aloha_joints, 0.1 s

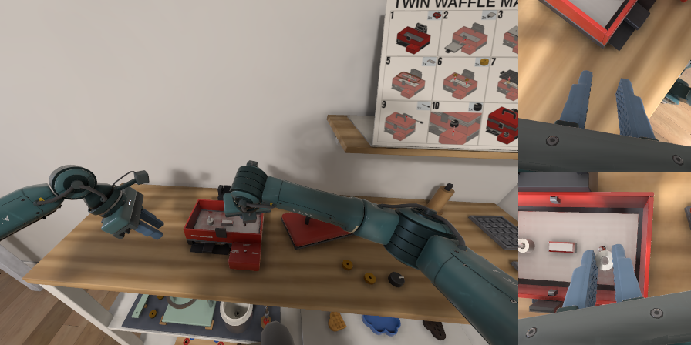R joints 68 6 -78 92 -137 88 66, 498 70 101, 45 11 -88, 23 -97 0, 17. L joints 29 71 -31 112 -89 73 -38, 425 296 105, 19 -43 -88, -92 -40 0, 26. Torso joints 437. Base. Head 4 36. Camera 117 7 522, 81 6 -58, 7 -100 0
[0.504, 1.248, -0.538, 1.955, -1.548, 1.269, -0.659, 0.24, 1.191, 0.112, -1.354, 1.602, -2.396, 1.543, 1.150, 0.15, 0.437, 0.000, 0.000, 0.000, 0.073, 0.621]

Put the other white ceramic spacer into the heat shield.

[0.504, 1.248, -0.538, 1.955, -1.547, 1.268, -0.660, 0.24, 1.182, 0.087, -1.366, 1.538, -2.408, 1.498, 1.121, 0.01, 0.437, 0.000, 0.000, 0.000, 0.073, 0.624]
